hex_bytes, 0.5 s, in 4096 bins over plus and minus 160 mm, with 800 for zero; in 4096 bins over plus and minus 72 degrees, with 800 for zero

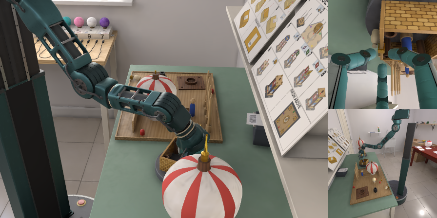R 119 734 886, 27 82 51, -63 -25 74, 25, tips 0 -21 152, 18 10 152, -17 10 152. Base. Camera 838, 0 54 84, 100 -1 0

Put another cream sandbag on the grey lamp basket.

6619A572A84C84F839B7D8007988018628327FE79B82F7FF800800800
